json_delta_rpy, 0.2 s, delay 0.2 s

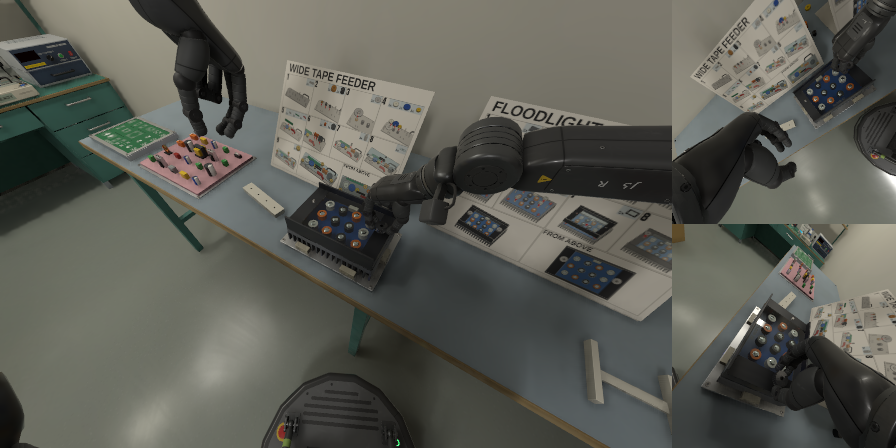R 446 -65 97, 0 0 -100, 55 84 0, 21, tips 15 29 125, 24 65 126, 6 66 126, -10 40 66, -21 39 59. L 441 200 302, -36 23 -91, -82 40 42, 23, tips 15 -28 124, 23 -66 125, 7 -66 126, -10 -41 66, -21 -40 59. Base. Head 4 42. Camera 148 6 454, 64 5 -77, 7 -100 -1

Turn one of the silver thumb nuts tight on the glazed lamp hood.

{"right": {"position": {"x": -0.8, "y": -0.4, "z": -0.1}, "rotation": {"roll": -0.5, "pitch": 0.0, "yaw": -10.0}, "grip": 0.04, "thumb": {"thumb_x": 1.1, "thumb_y": 3.8, "thumb_z": -1.6}, "index": {"index_x": -0.3, "index_y": -4.2, "index_z": -1.3}, "middle": {"middle_x": 0.0, "middle_y": -3.9, "middle_z": -1.5}, "ring": {"ring_x": 0.0, "ring_y": -0.3, "ring_z": -2.4}, "little": {"little_x": -0.2, "little_y": 0.0, "little_z": -2.1}}}
